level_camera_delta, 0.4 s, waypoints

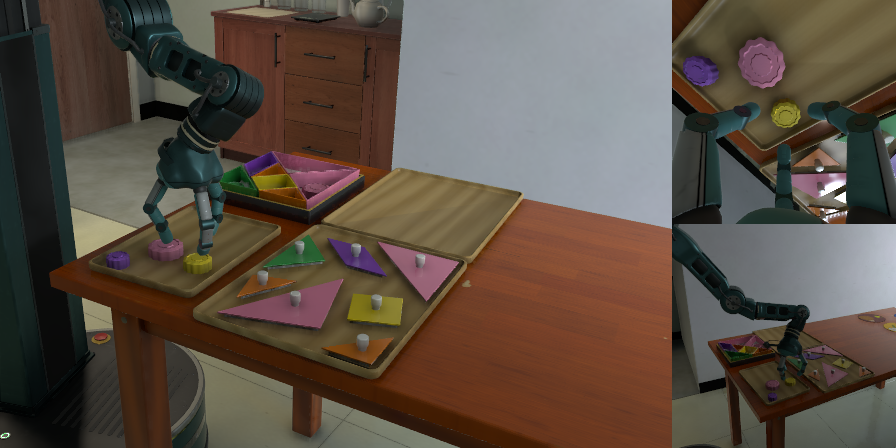R -207 470 1006, 0 100 1, 100 0 -1, 65, tips 0 -41 152, 35 20 152, -35 20 152. Base. Camera 530, 1 40 92, 100 -4 0

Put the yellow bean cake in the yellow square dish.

R489506496499491500501t500500500i500500500m500500500 B500500500
